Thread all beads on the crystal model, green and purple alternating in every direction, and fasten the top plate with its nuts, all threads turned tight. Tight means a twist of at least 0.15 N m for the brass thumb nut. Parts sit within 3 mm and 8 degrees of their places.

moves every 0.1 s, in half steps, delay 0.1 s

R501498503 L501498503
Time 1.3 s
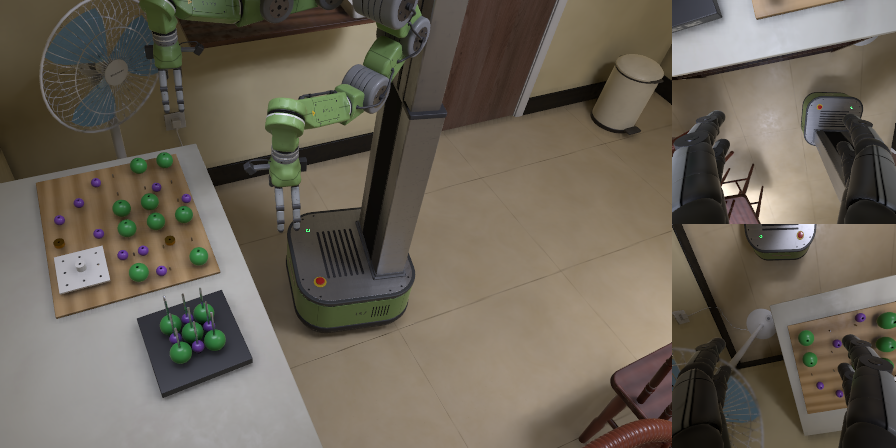C548 R411738578500600500520500402126t518426647i518574647m482574647r482426647e474691621 L490752492500600500480500598126t518574647i518426647m482426647r482574647e536708551

hold
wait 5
B500501501
B502503507
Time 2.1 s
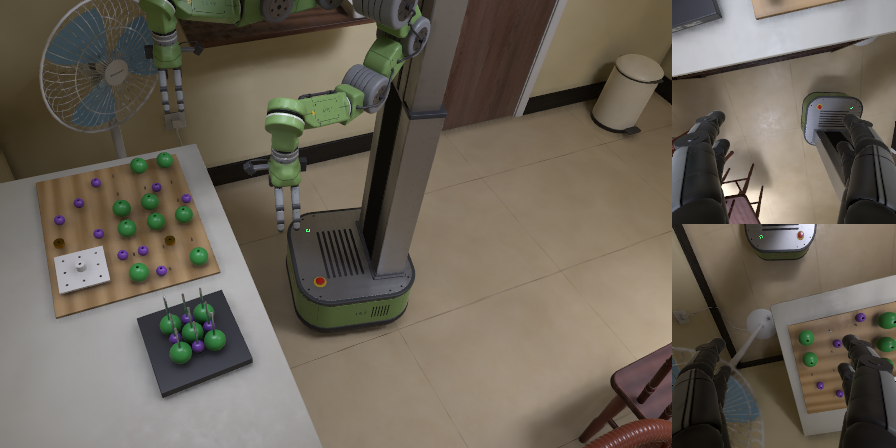C548 R411738578500600500520500402126t518426647i518574647m482574647r482426647e474691621 L490752492500600500480500598126t518574647i518426647m482426647r482574647e536708551

B506507517
R503500499 B509511527
L500502496 B512516536
B515520545
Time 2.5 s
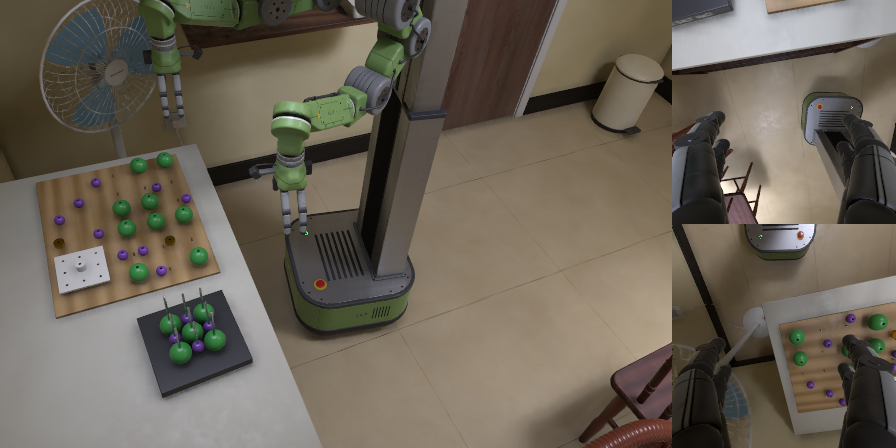C548 R412738569500600500525500403126t518426647i518574647m482574647r482426647e472691614 L494751487500600500475500597126t518574647i518426647m482426647r482574647e537708547

B517524553
B519527560
B520530566
B522532572
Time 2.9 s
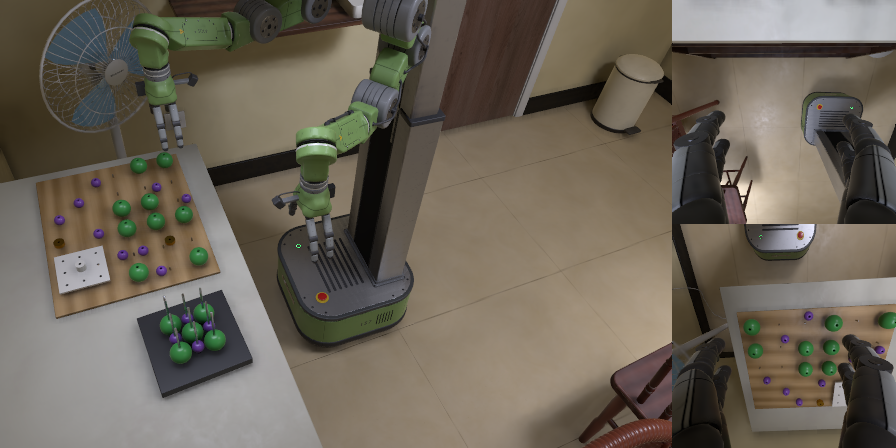C548 R415738536500600500540500408126t518426647i518574647m482574647r482426647e467691591 L509752468500600500460500592126t518574647i518426647m482426647r482574647e543708535

B523534576
B524536579
B525537581
B525536581
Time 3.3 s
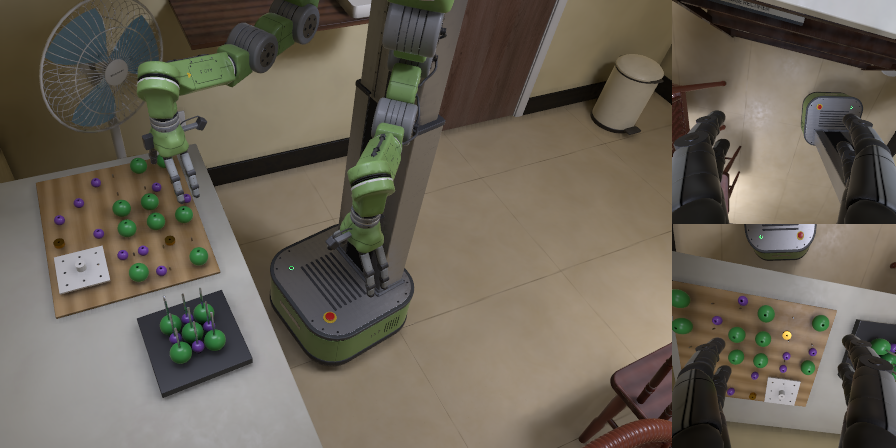C548 R429738491500600500559500420126t518426647i518574647m482574647r482426647e468691556 L536751446500600500441500581126t518574647i518426647m482426647r482574647e554708518

B524536580
B523535577
B523534575
B522531570
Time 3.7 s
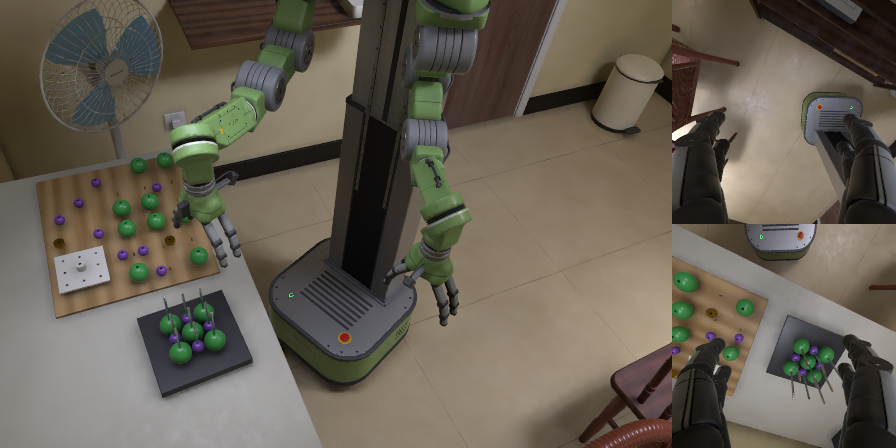C548 R455738447500600500577500436126t518426647i518574647m482574647r482426647e477691520 L570752429500600500423500564126t518574647i518426647m482426647r482574647e570708504

B520528564
B518525557
B516522550
B513519542
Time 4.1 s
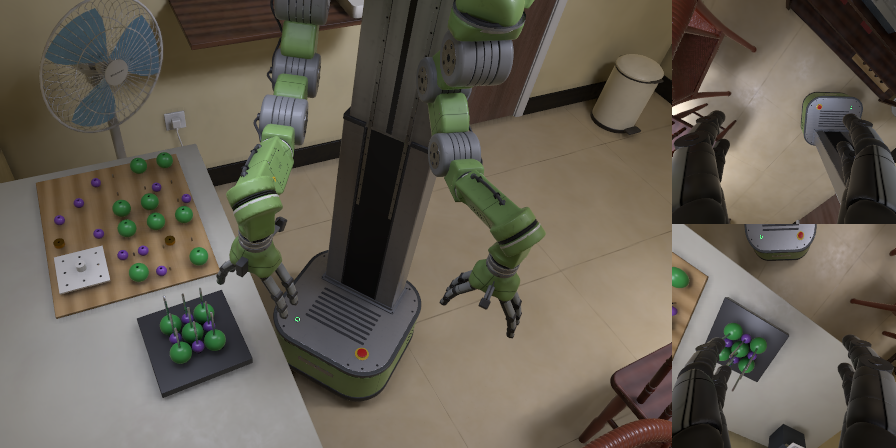C548 R484738417500600500588500452126t518426647i518574647m482574647r482426647e491691493 L600752422500600500412500548126t518574647i518426647m482426647r482574647e584708495

B510515533
B507510523
B505505513
hold
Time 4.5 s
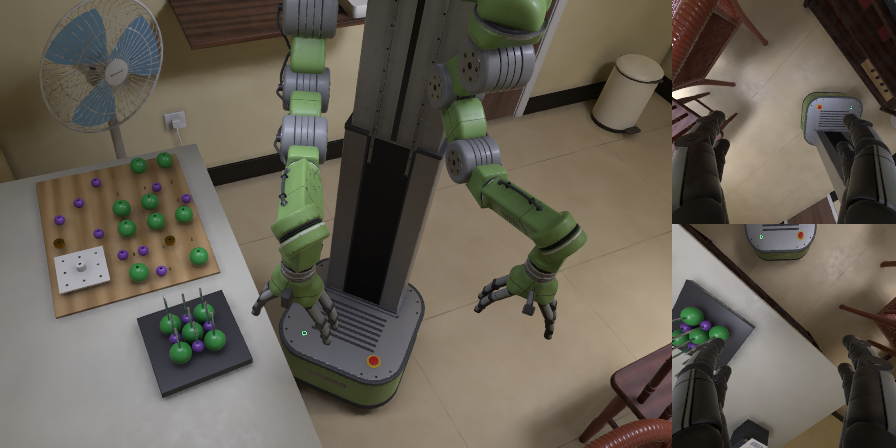C548 R501738403500600500592500462126t518426647i518574647m482574647r482426647e500691480 L617752420500600500408500538126t518574647i518426647m482426647r482574647e593708492

hold
hold
hold
hold
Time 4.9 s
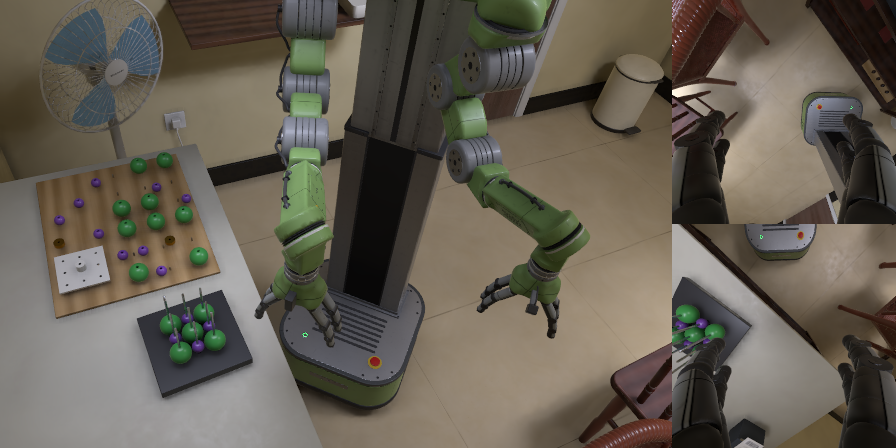C548 R502738403500600500593500463126t518426647i518574647m482574647r482426647e501691478 L617751421500600500407500538126t518574647i518426647m482426647r482574647e594708492

R490504515500504500500t500502500i500499500m500499500r500501500
R473508533500510500500t500507500i500493500m500493500r500507500
R454514557500520500500t500512500i500488500m500488500r500512500
R441518573500530500500t500511500i500489500m500489500r500511500
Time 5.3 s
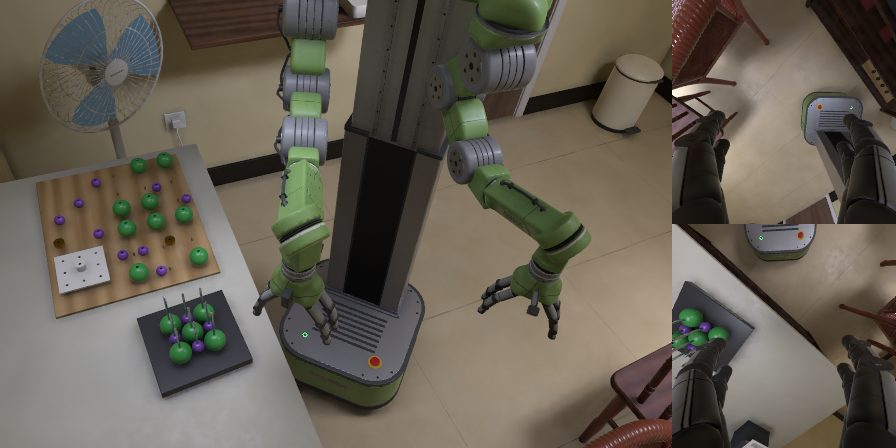C548 R500739406500600500591500459126t518429647i518571647m482571647r482429647e499693482 L617752420500600500407500538126t518574647i518426647m482426647r482574647e594708492

R433522584500534500500t500508499i500490499m500490499r500510499
R429524587502538501500t500506500i500489500m500489500r500511500
R426526588502540501500t500505500i500489500m500489500r500511500
R428526589502538501500t500506500i500488500m500488500r500512500
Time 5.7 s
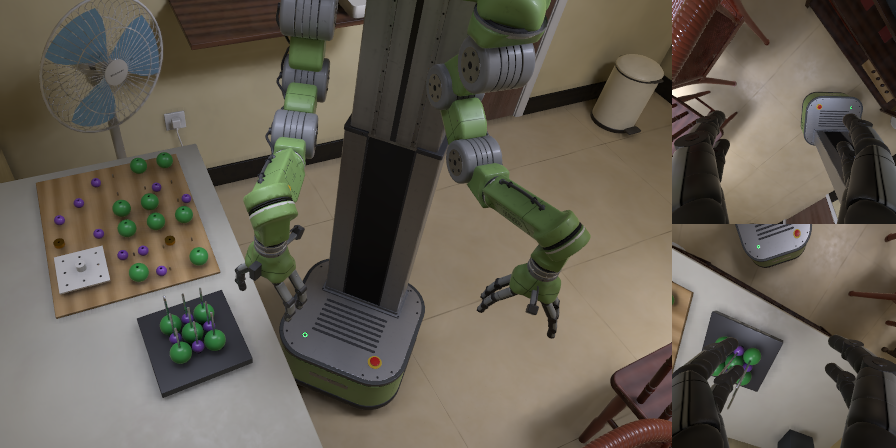C548 R485744422500600499579499438098t518442647i518556647m482556647r482444647e495701497 L617751421500600500407500538126t518574647i518426647m482426647r482574647e594708492

R428526589502538501500t500507500i500489500m500489500r500511500
R425526589503540499500t500508500i500488500m500488500r500511500
R427526590503540499500t500508500i500488500m500488500r500512500
R429526591502538501500t500509500i500488500m500488500r500512500e499516558
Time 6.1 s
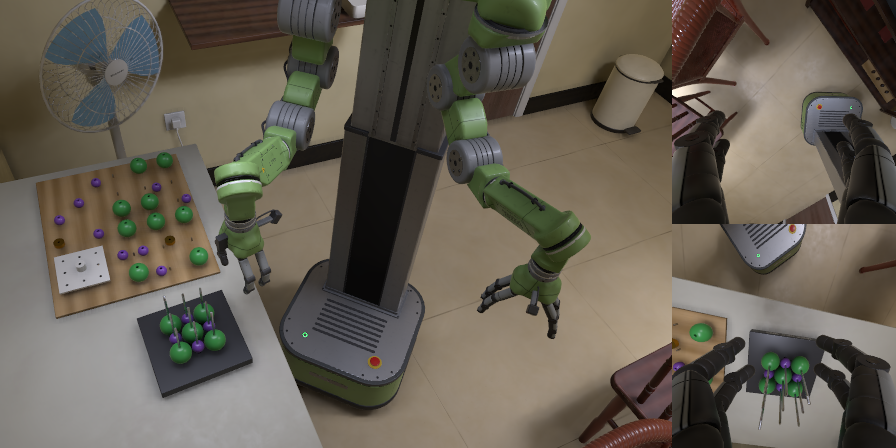C548 R469749441500600499558499418076t518450647i518542647m482542647r482458647e492708512 L617752420500600500407500537126t518574647i518426647m482426647r482574647e594708491

R431526592502538501500t500509500i500488500m500488500r500512500e505512555
R432526593502540501500t500509500i500488500m500488500r500512500
R436526595502540501500t500512500i500494500m500494500r500506500
R438526596502540501500t500512500i500495500m500495500r500505500
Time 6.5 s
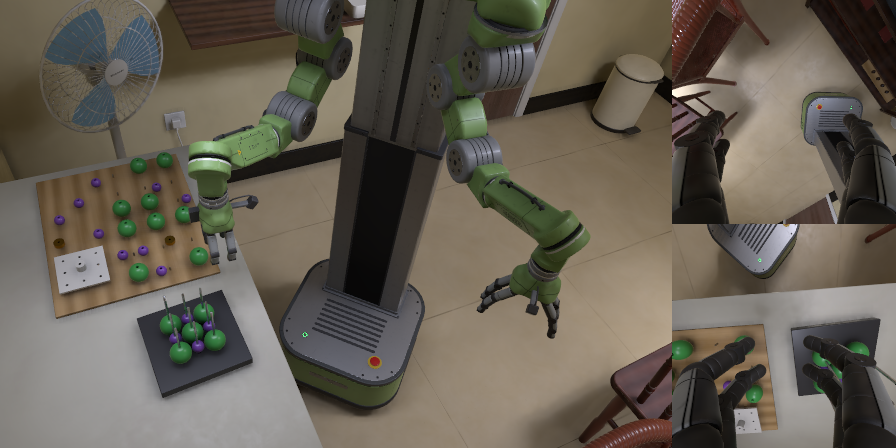C548 R454755460500600499532499405050t518462647i518528647m482528647r482472647e493712525 L617752421500600500407500537126t518574647i518426647m482426647r482574647e594708491

R440526600502538501500t500512500
R444528602504538502500t500506499i500488497m500488497r500512497
R446528602504540502500t500502500i500499500m500499500r500501500
R447526603502540501500t500501500
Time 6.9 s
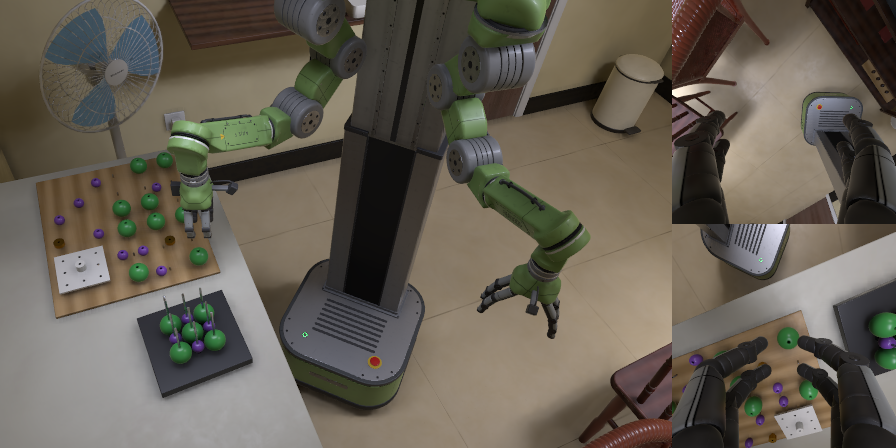C548 R441760481500600499504499400030t518476647i518521646m482521646r482478646e496715533 L617752420500600500407500538126t518574647i518426647m482426647r482574647e594708491

R451526605502540501500
R454528607502540501500
R457528606502538501500t500501500
R460526605502538501500
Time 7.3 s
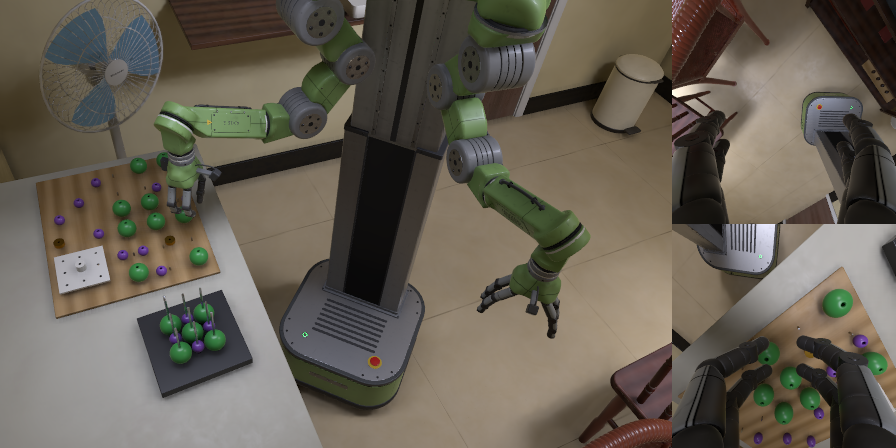C548 R430766503500600499474499403030t518476647i518522647m482522647r482477647e499718536 L617752421500600500407500538126t518574647i518426647m482426647r482574647e594708491

R464524598502534501500
R466520586502526501500
R474516566502516501500
R483512545502508501500
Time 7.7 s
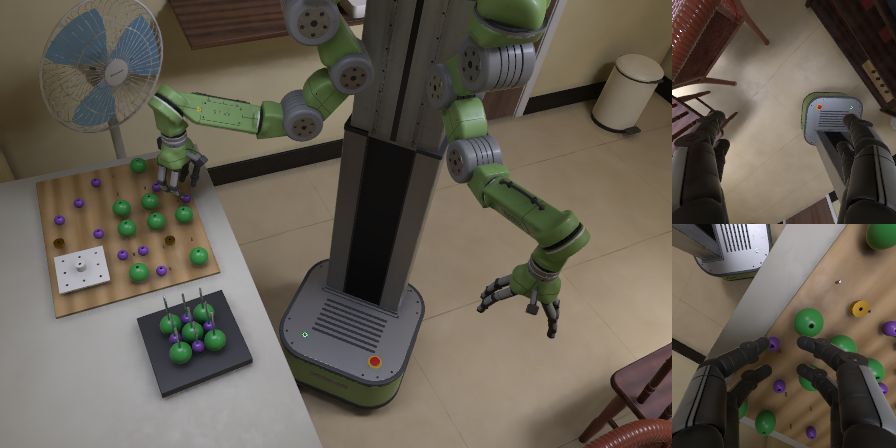C548 R422771523500600499452499413029t518477647i518522647m482522647r482477647e497720536 L617752421500600500407500537126t518574647i518426647m482426647r482574647e594708491

R492506523
hold
hold
R502498501502500501500
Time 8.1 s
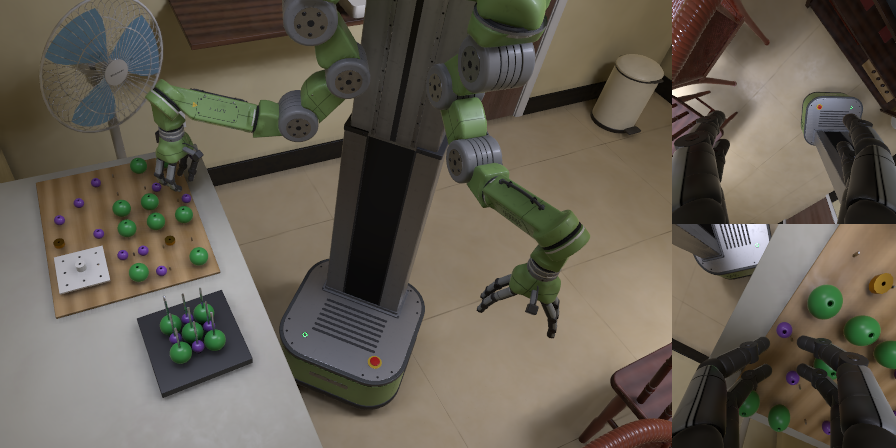C548 R420773529500600499449499414029t518477647i518522647m482522647r482477647e496720536 L617751421500600500407500538126t518574647i518426647m482426647r482574647e594708491

hold
R499502502
R496516503
R496530503
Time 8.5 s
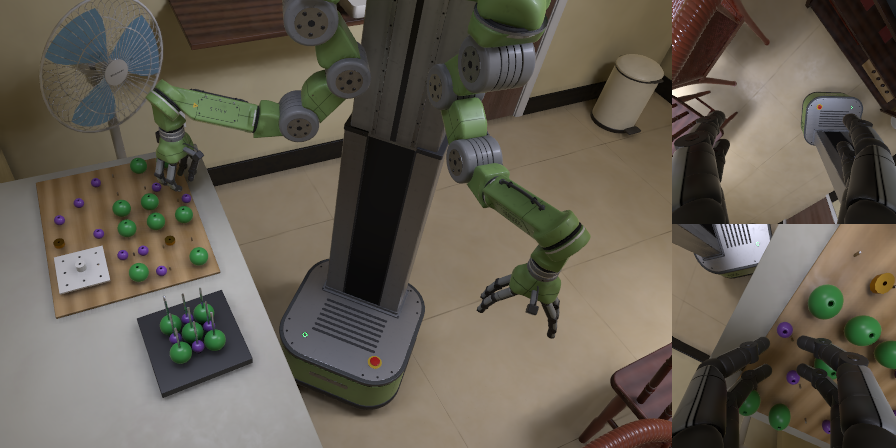C548 R420773529500600500449500414029t518477647i518522647m482522647r482477647e496721536 L617752421500600500407500538126t518574647i518426647m482426647r482574647e594708491

R497544501
R497550501
R500542500
R501530503t500503500i500497500m500497500r500503500
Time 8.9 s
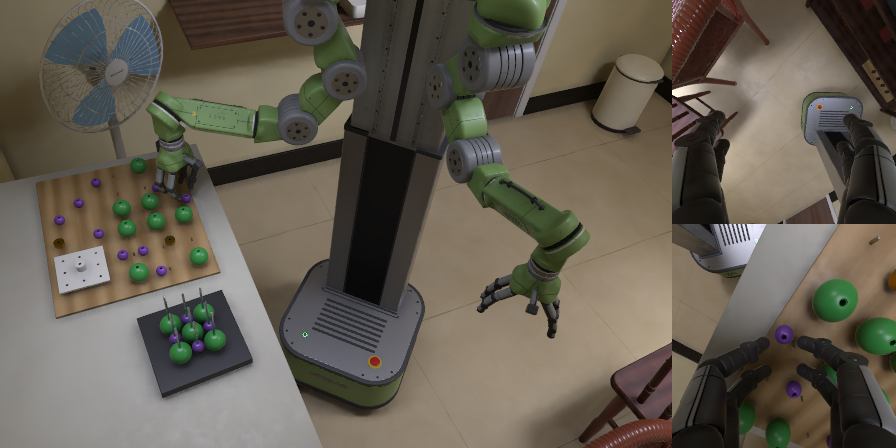C548 R419782529500600500449500414029t518477646i518522647m482522647r482477647e496723536 L617751421500600500407500538126t518574647i518426647m482426647r482574647e594708491

R503520504502500501500t500505500i500495500m500495500r500505500
R502510501t500505500i500495500m500495500r500506500
R500504500t500505500i500494500m500494500r500506500
Rt500501499i500497499m500498499r500502499
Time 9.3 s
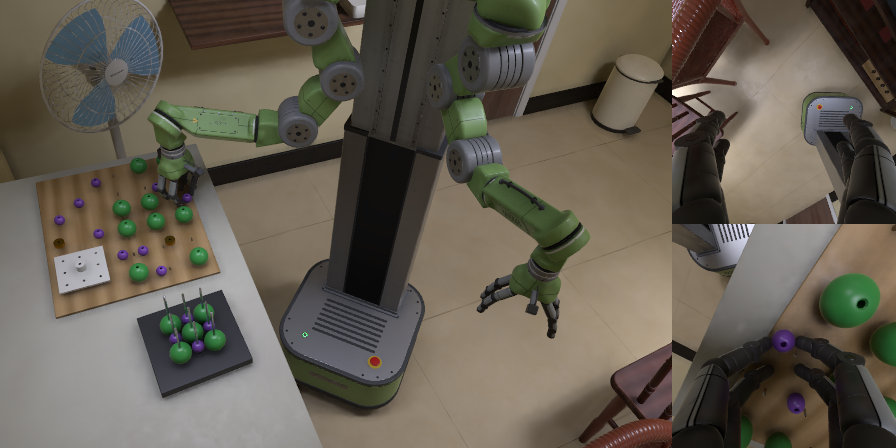C548 R419787530500600501448501414023t518481647i518520647m482519647r482481647e496725536 L617751421500600500407500538126t518574647i518426647m482426647r482574647e594708491

Rt500504498i500493497m500494497r500505497
Ri500493497r500504498
Rt500506499i500493498m500495499r500505499
hold
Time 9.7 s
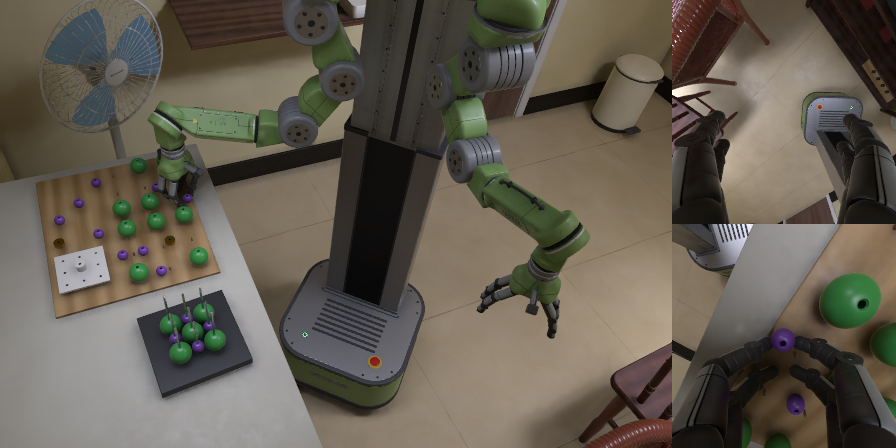C548 R419787530500600501448501414020t518482646i518517646m482513645r482487645e496725536 L617752421500600500407500538126t518574647i518426647m482426647r482574647e594708491

Ri500493498
Rt500505498
R502498501i500492497
hold
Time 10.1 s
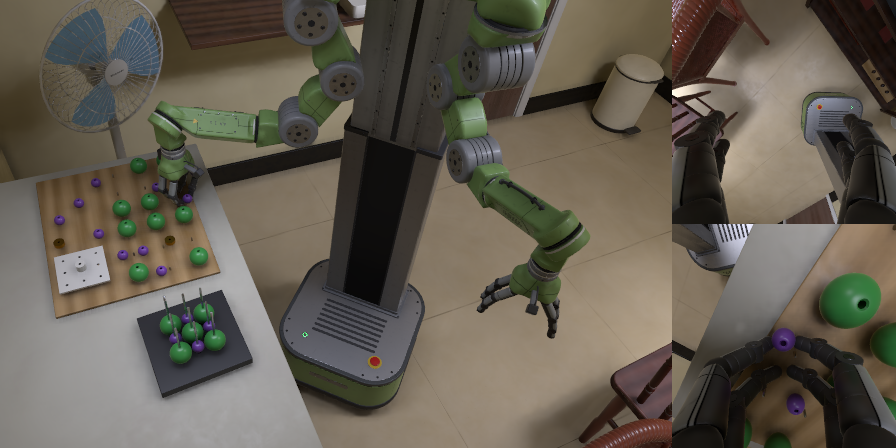C548 R419787530500600501448501414019t518482647i518518647m482510645r482490645e496725536 L617751421500600500407500538126t518574647i518426647m482426647r482574647e594708491

R501498503t500505498i500491497m500499499r500501499
Rt500506498
hold
hold
R502482501
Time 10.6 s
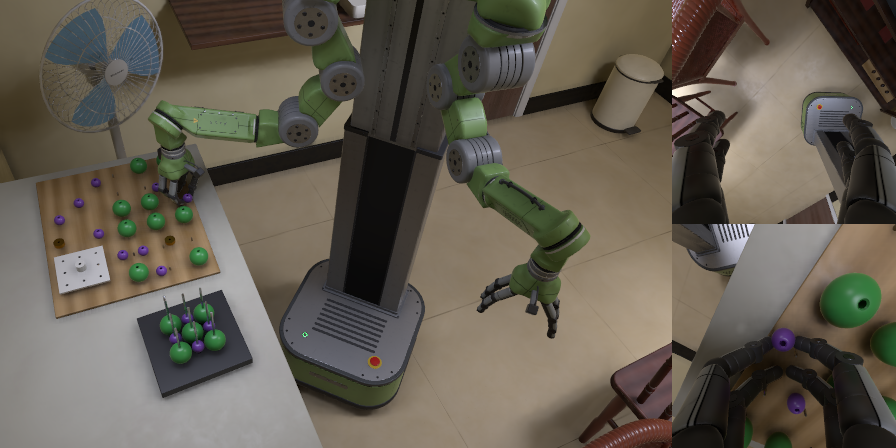C548 R419787530500600501448501414019t518482646i518517646m482509644r482491644e496725536 L617751421500600500407500538126t518574647i518426647m482426647r482574647e594708491

R501462498m500499500r500501500
R501434494i500491497
R502416483498496499500t500507498
R505420448498482499500
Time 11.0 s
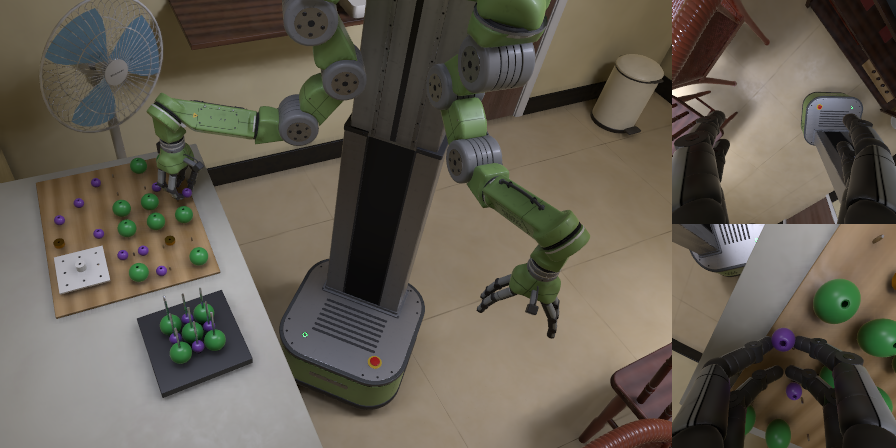C548 R419779529499600501448500414019t518482646i518517646m482508644r482491644e496723536 L617751421500600500407500538126t518574647i518426647m482426647r482574647e594708491

R508436412501466498500
R509452389501456498500
R509464380499450497500
R510468379498448499500
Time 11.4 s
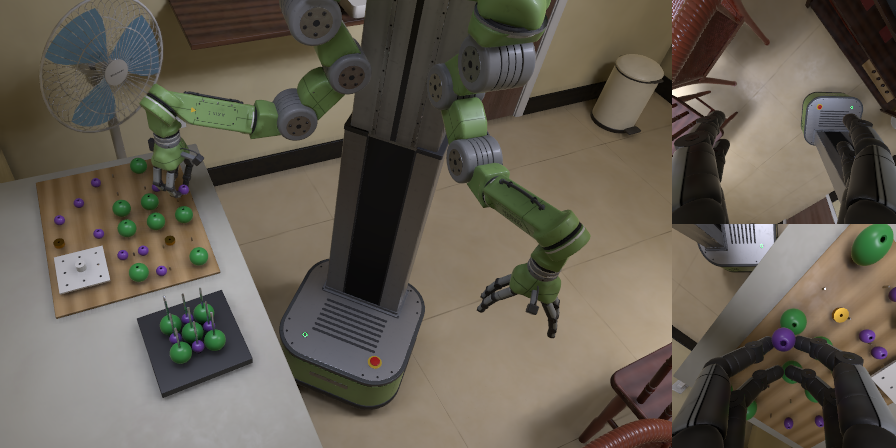C548 R421764512499600501468501405019t518483647i518518646m482508644r482492644e493718534 L617751421500600500407500538126t518574647i518426647m482426647r482574647e594708491

R511468377498448499500
R512468380498448499500
R513468378498446499500
R512468380498448499500
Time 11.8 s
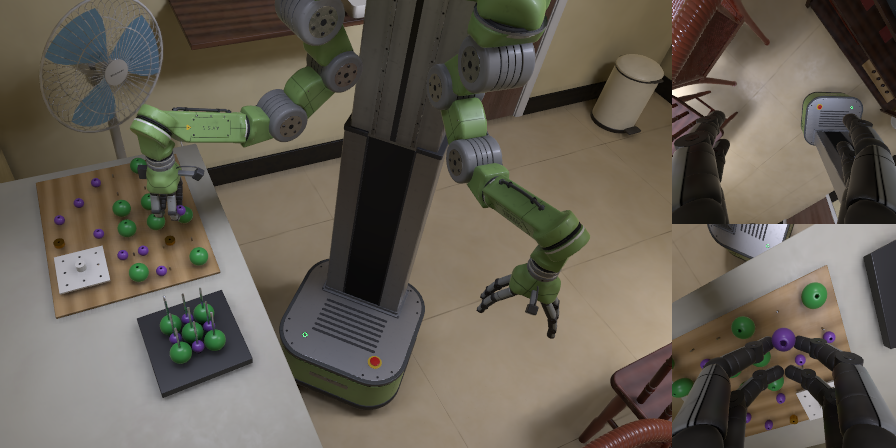C548 R423758486500600501507501400019t518483647i518518646m482508644r482492644e485714527 L617752421500600500407500538126t518574647i518426647m482426647r482574647e594708491

R512468380498448499500
R510468379498448499500
R510470379496448498500
R511478377496446500500e471456423 Le500502500
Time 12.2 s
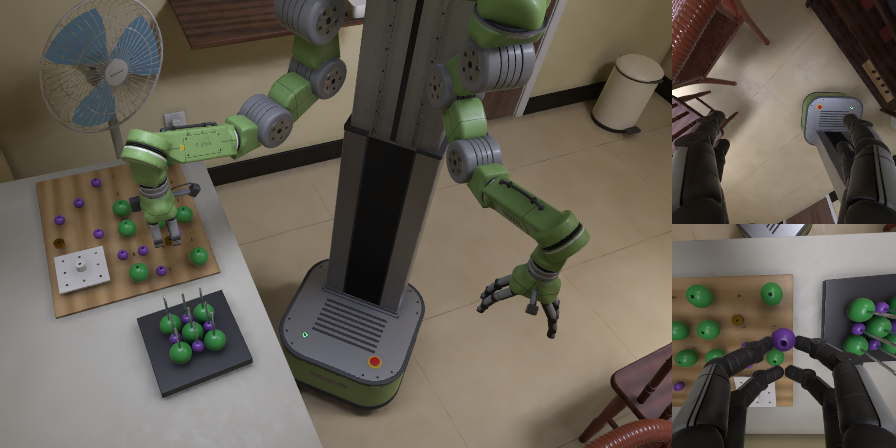C548 R426751459500600502544502410019t518483647i518518646m482508644r482492644e477708512 L617752420500600500407500538126t518574647i518426647m482426647r482574647e594708491

R513488378497448501500
R512494384497454501500
R511500395497462501500
R508502421496478500500
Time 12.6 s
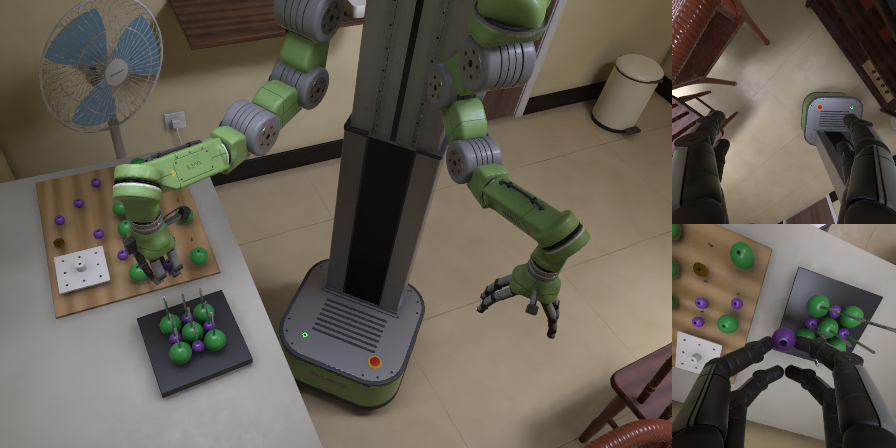C548 R429749433500600502574501433019t518483647i518518646m482508644r482492644e471699495 L617752420500600500407500538126t518574647i518426647m482426647r482574647e594708491

R505502448
R501500478497498501500
R500498496
hold
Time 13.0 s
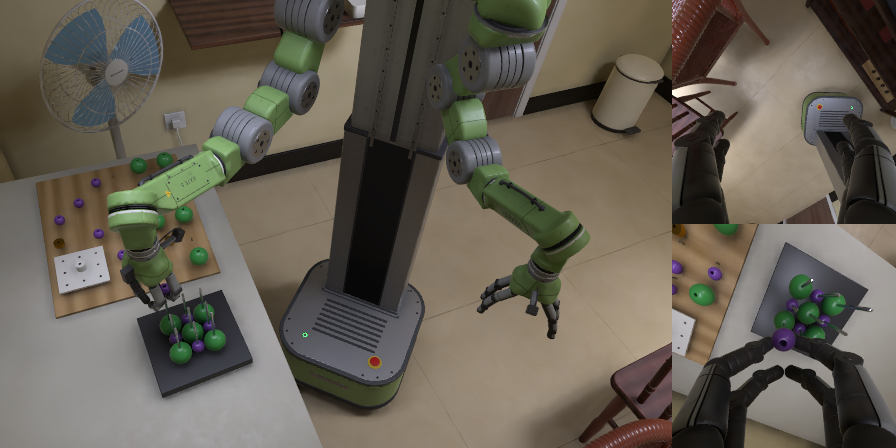C548 R430749420500600502580501441019t518483647i518518646m482508644r482492644e469695485 L617752420500600500407500538126t518574647i518426647m482426647r482574647e594708492

R501498503497500501500
hold
hold
R496502498
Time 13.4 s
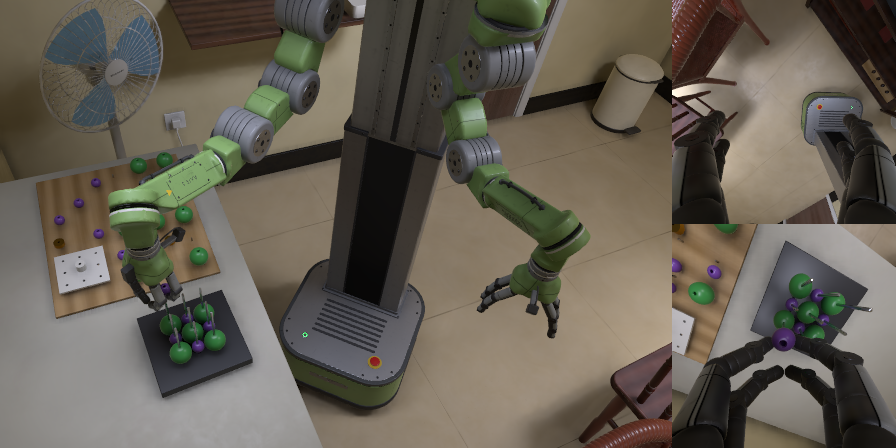C548 R430749420500600500581500441019t518483647i518518646m482508644r482492644e469695486 L617751421500600500407500537126t518574647i518426647m482426647r482574647e594708492

R494506494
R495510497
R500514500
R501518503
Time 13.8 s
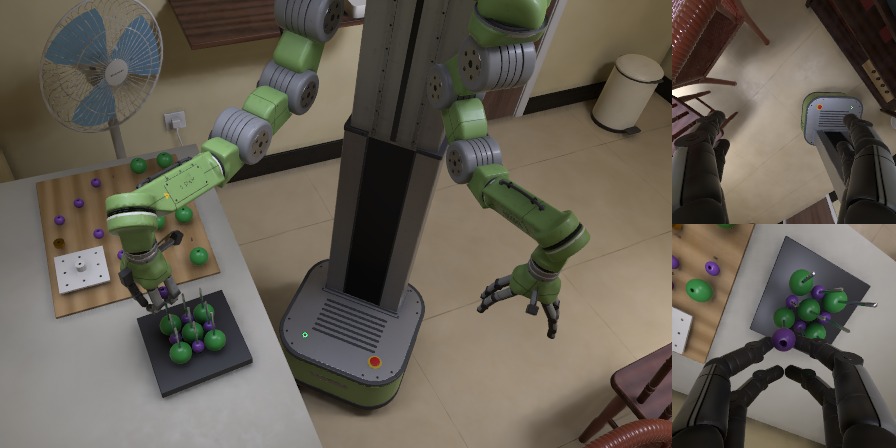C548 R429751419500600501581500441019t518483647i518518646m482508644r482492644e469695485 L617752420500600500407500538126t518574647i518426647m482426647r482574647e594708492

R501522503
R501524503
R501526503t500505498i500493498
R501520503t500502499i500498499
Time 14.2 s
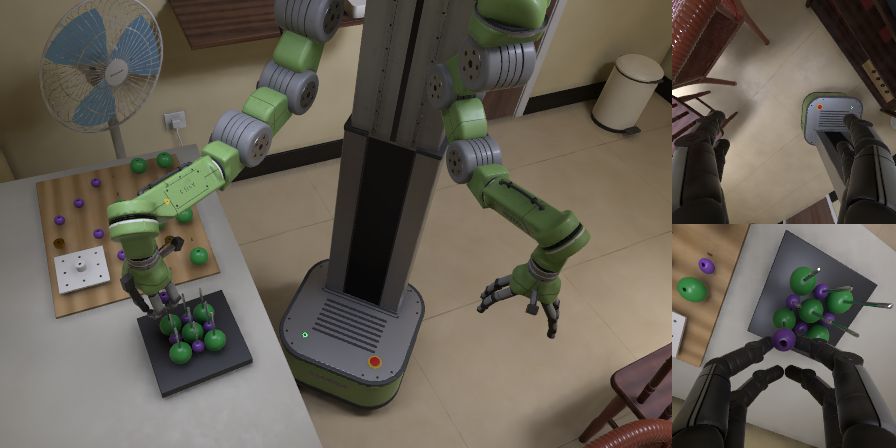C548 R429756419500600501581500441019t518483647i518518646m482508644r482492644e469697485 L617752421500600500407500538126t518574647i518426647m482426647r482574647e594708492

R501512503t500499500i500501500m500501500r500499500
Rt500499500i500501500m500502500r500498500
Rt500498500i500501500m500503500r500497500
Rt500497500i500502500m500503500r500497500
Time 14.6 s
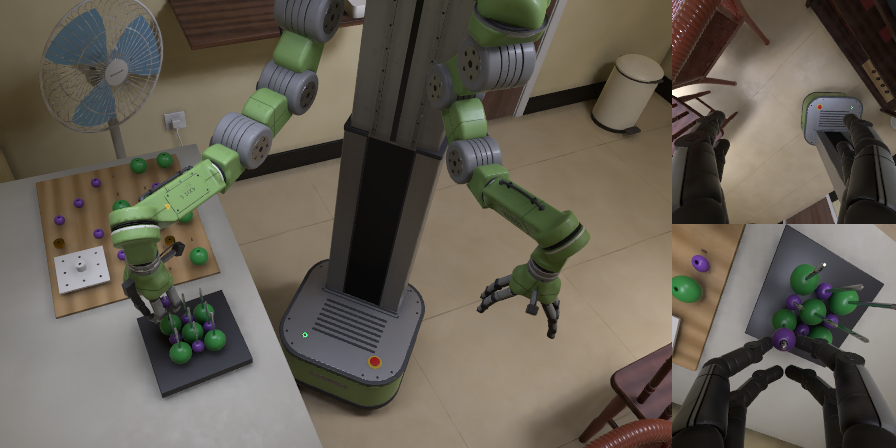C548 R429759419500600500581500441022t518481647i518519647m482509644r482491644e469699485 L617752420500600500407500538126t518574647i518426647m482426647r482574647e594708492

Rt500496500i500503500m500504500r500496500
Rt500498500
Ri500501500m500507502r500494502
Rm500507502r500493502
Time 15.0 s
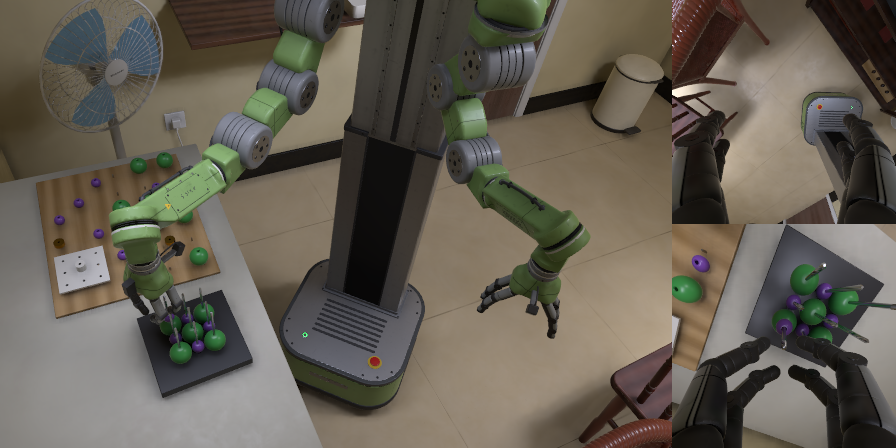C548 R429759419500600500581500441028t518478647i518522647m482513644r482487644e469699485 L617752421500600500407500538126t518574647i518426647m482426647r482574647e594708492

Rm500507502r500493502
R502488501
R502474501m500503501r500497501
R501460503
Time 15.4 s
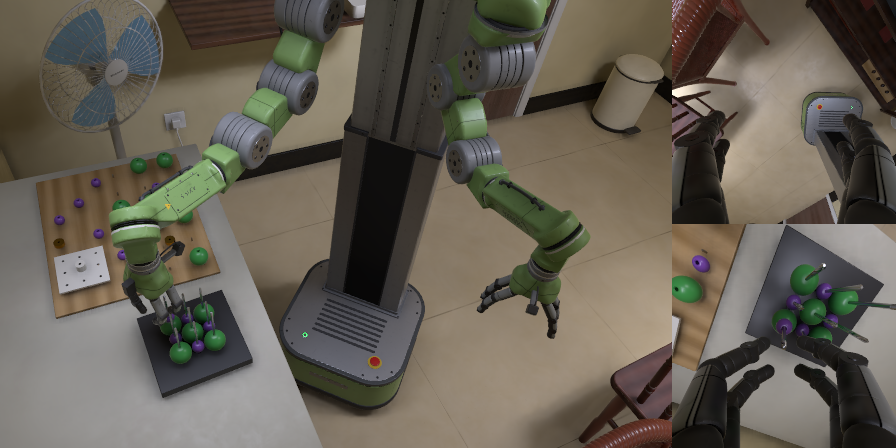C548 R429758419500600500581500441029t518478647i518522647m482520646r482480646e469699485 L617752420500600500407500538126t518574647i518426647m482426647r482574647e594708492

R500454504t500499500i500501500m500502501r500498501
R484456521500504500500
R465462545500510500500
R448482568500516500500m500501500r500499500
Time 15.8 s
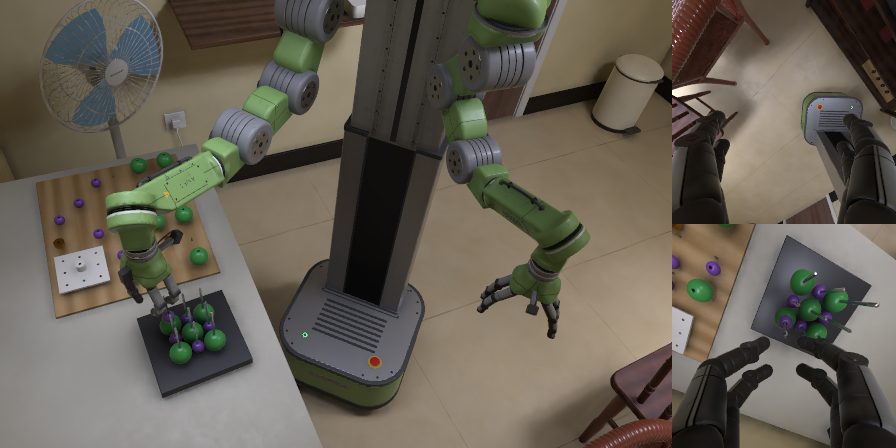C548 R428749421500600500580500440030t518477647i518523647m482522647r482478647e468696486 L617752420500600500407500538126t518574647i518426647m482426647r482574647e594708492

R435502583500522500500
R429518591501526498500
R427524590503526499500
R431530588502526501500
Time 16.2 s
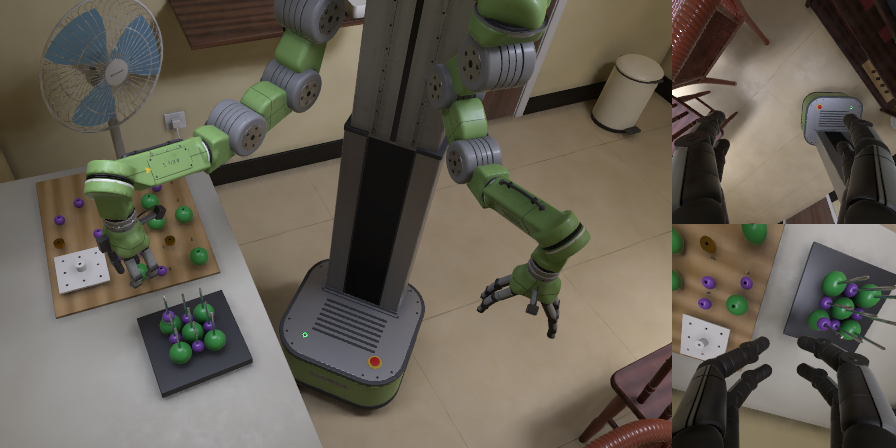C548 R414749437500600499570499428030t518477647i518523647m482523647r482477647e464698495 L617752421500600500407500538126t518574647i518426647m482426647r482574647e594708492

R433534587502526501500
R433534587500526500500
R432532586499526502500
R433532589501526503500
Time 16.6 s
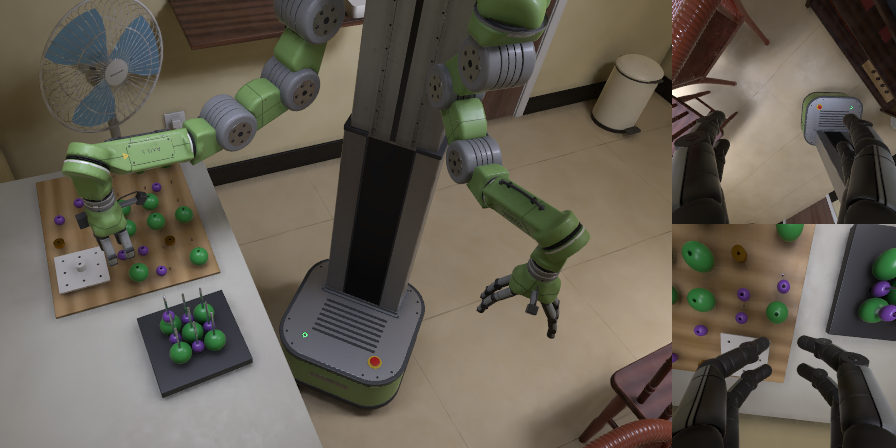C548 R399756456501600500554500416030t518477647i518523647m482523647r482477647e458702504 L617752420500600500407500537126t518574647i518426647m482426647r482574647e594708491

R433532589502524501500
R433532589502526501500
R432532586499526502500
R437532580499522502500
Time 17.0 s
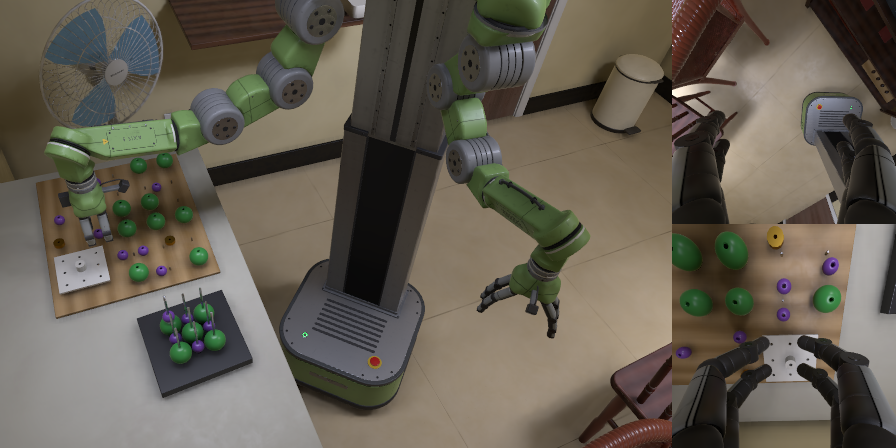C548 R383763475501600500537500407030t518477647i518523647m482523647r482477647e451704511 L617751421500600500407500538126t518574647i518426647m482426647r482574647e594708491

R446532571501518503500
R463530553501512503500
R480526530
R491514513501502503500
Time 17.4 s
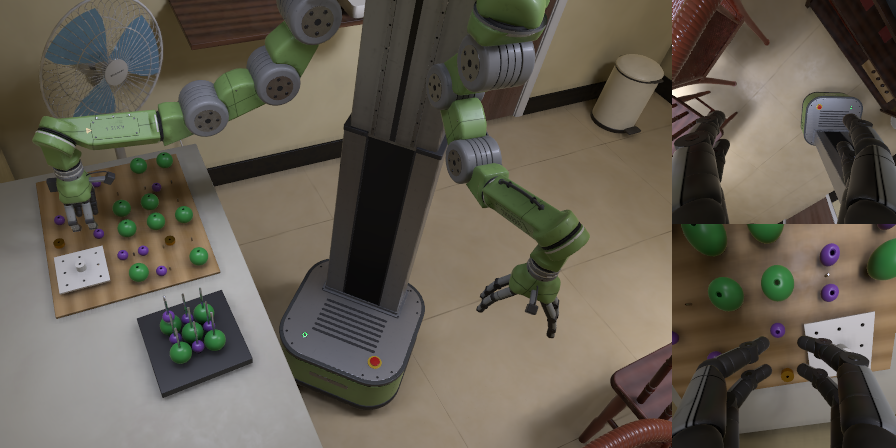C548 R371771490501600500524500403030t518477647i518523647m482523647r482477647e443703516 L617751421500600500407500538126t518574647i518426647m482426647r482574647e594708491

hold
hold
R504498500500500500500
hold
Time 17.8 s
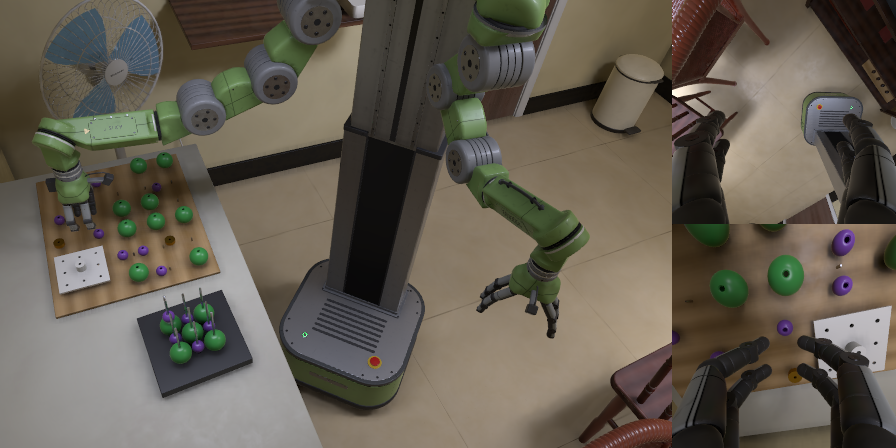C548 R370773491500600500523500403030t518477647i518523647m482523647r482477647e443703516 L617751421500600500407500538126t518574647i518426647m482426647r482574647e594708491

R504510502
R504526500
R504540500
R503546499
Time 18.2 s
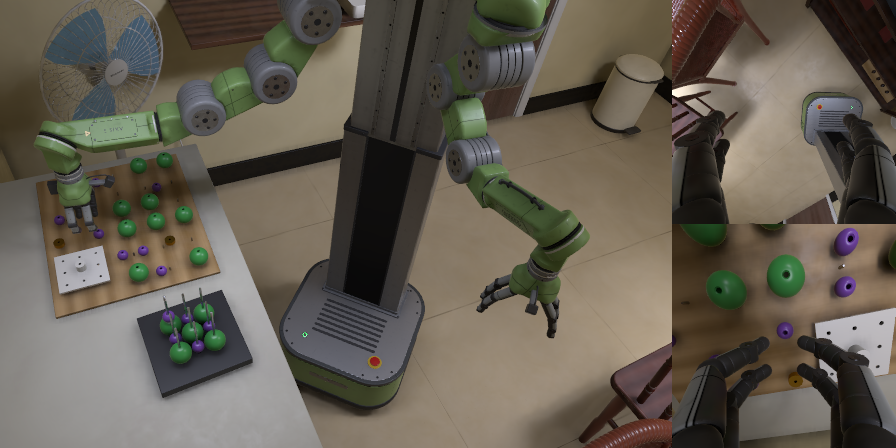C548 R370776491500600501523500403030t518477647i518523647m482523647r482477647e442704516 L617751421500600500407500538126t518574647i518426647m482426647r482574647e594708491

R503542499
R502530501t500502500i500498500m500498500r500502500
R502518501t500505500i500495500m500494500r500505500
R504512502t500505500i500495500r500505500
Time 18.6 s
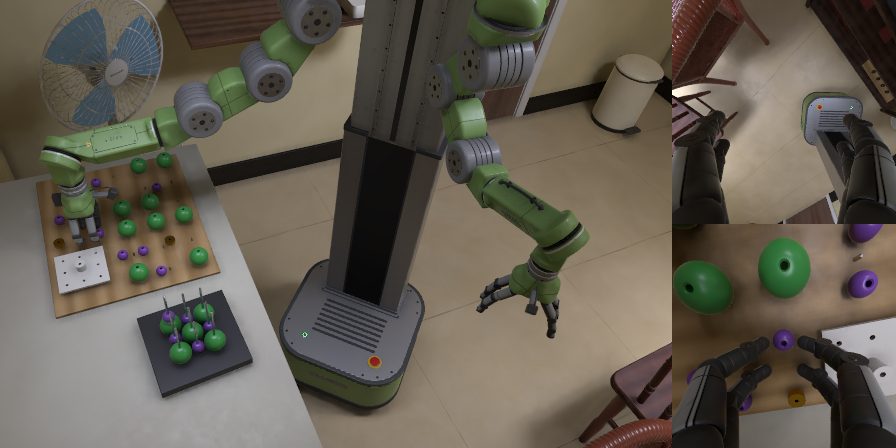C548 R370785491500600501523500403030t518477647i518523647m482523647r482477647e441705516 L617751421500600500407500538126t518574647i518426647m482426647r482574647e594708491

R502504501t500505500i500495500m500494500r500506500
Rt500501500i500498500m500498500r500503500
Rt500504499i500493498m500495498r500505498
Rt500507497i500489496m500492496r500508496
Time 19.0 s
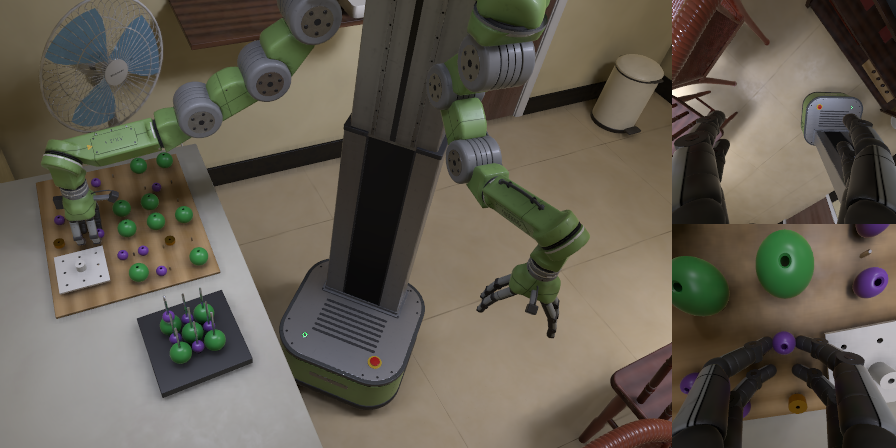C548 R370787491500600500523500403023t518481647i518520647m482516647r482483647e441705516 L617751421500600500407500538126t518574647i518426647m482426647r482574647e594708491

Ri500490496r500507497
Rt500508497i500489496m500494498r500506498
hold
Ri500490497
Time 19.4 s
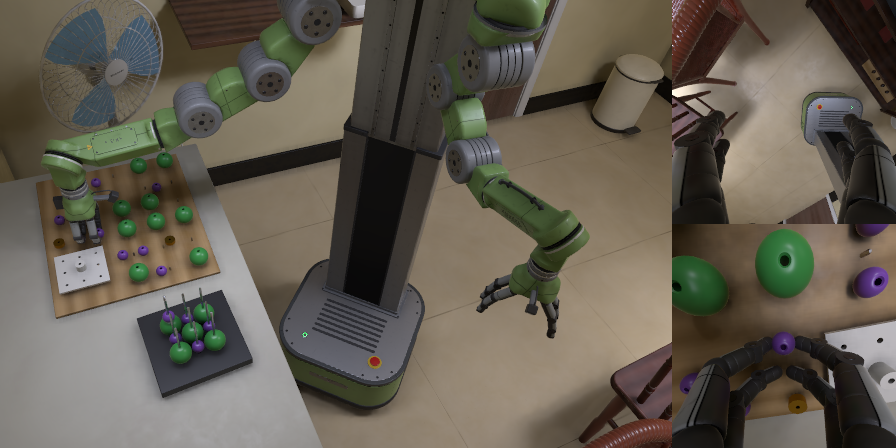C548 R370787491500600500523500403020t518482646i518518646m482509643r482491643e441705516 L617751421500600500407500538126t518574647i518426647m482426647r482574647e594708491

hold
R504496502
hold
hold
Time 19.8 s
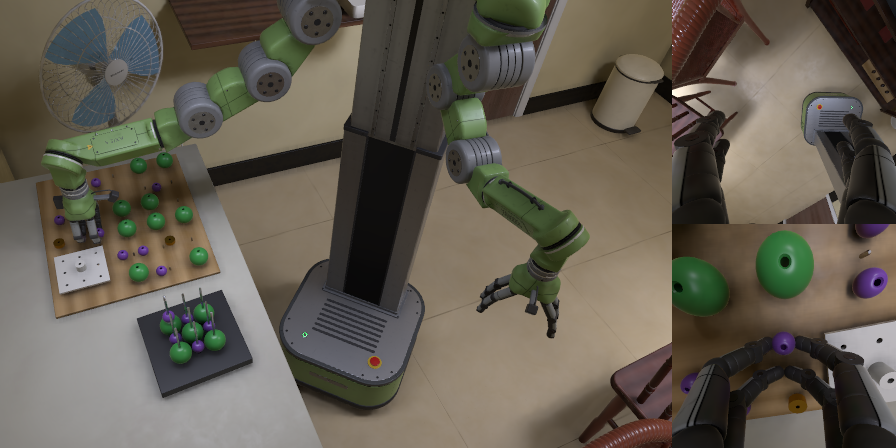C548 R370787491500600500523500403020t518482646i518518647m482507643r482492643e441705516 L617751421500600500407500538126t518574647i518426647m482426647r482574647e594708491

R504482502
R504462500
R506436497
R513416489500496500500
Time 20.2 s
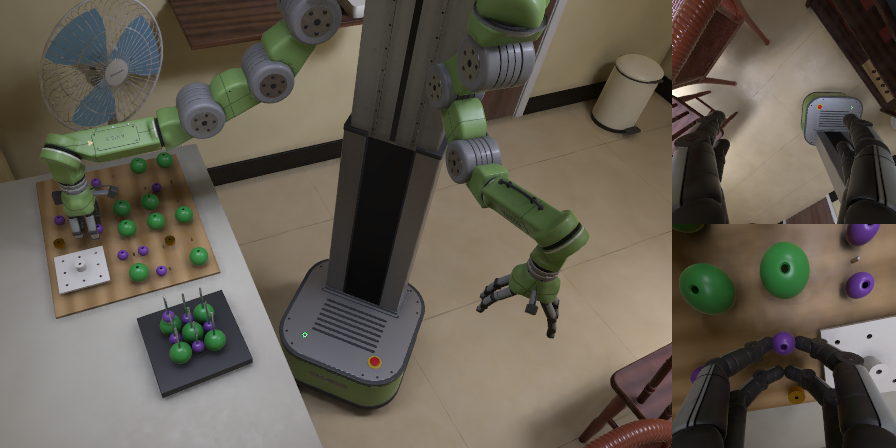C548 R371781491500600500523500403020t518482646i518518647m482507643r482492643e442705516 L617751421500600500407500538126t518574647i518426647m482426647r482574647e594708491

R537416465500486500500
R560428442501478498500
R576444425501470498500
R581456416501464498500
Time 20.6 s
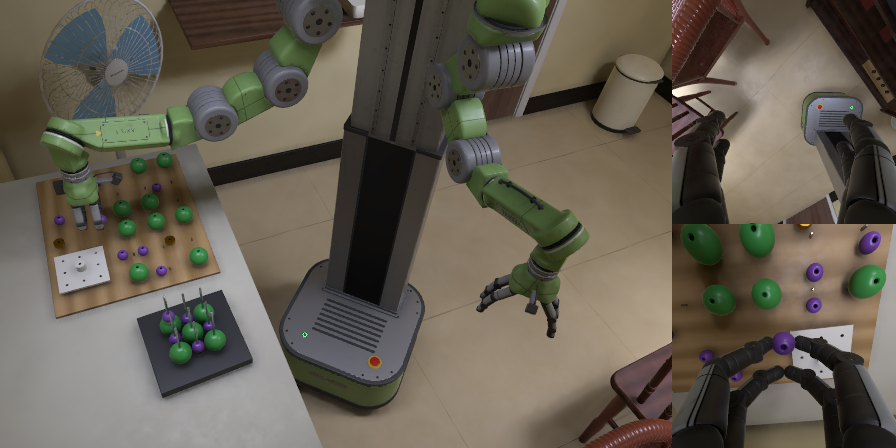C548 R379765482499600500534500406020t518482646i518518647m482507643r482492643e449706514 L617751421500600500407500537126t518574647i518426647m482426647r482574647e594708491

R584464414499464497500
R584464414499464497500
R584464415501462498500
R584464415501462498500
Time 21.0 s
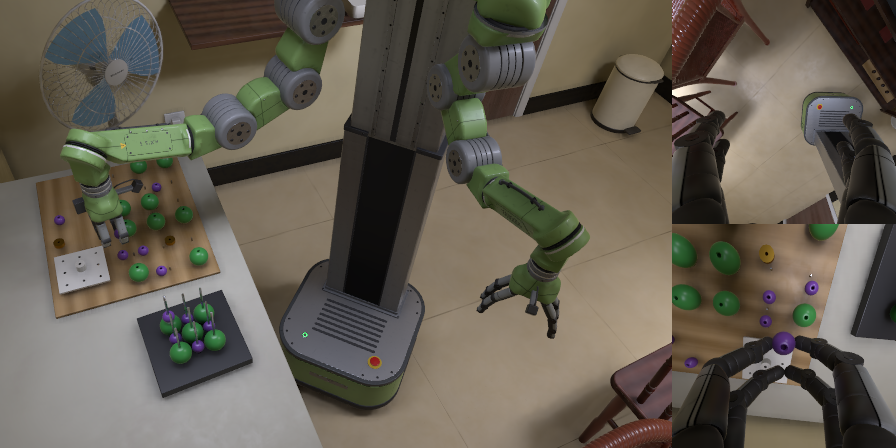C548 R397757463499600500558500418020t518482646i518518647m482507643r482492643e459706509 L617752420500600500407500538126t518574647i518426647m482426647r482574647e594708491

R584464415499464497500
R584466415499464497500
R584470414501464498500
R584476414500464500500
